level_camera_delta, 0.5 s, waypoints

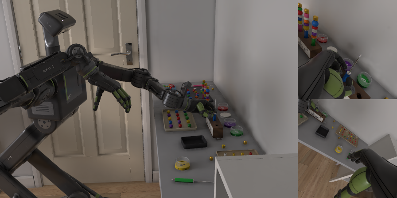R -148 416 1093, 0 100 0, 100 0 -8, 96, tips 15 -12 123, 21 106 124, 4 106 125, -13 107 122, -28 104 102. L 281 587 1392, 74 53 -42, -50 2 -87, 13, tips 18 -27 106, 17 -66 108, 6 -44 72, -10 -41 63, -21 -38 56. Base. Camera 660, -1 34 94, 100 4 0

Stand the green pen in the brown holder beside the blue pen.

R500500500500500500500 L463477520t500500500i500500500m500500502r500500502l500500502 B500500500
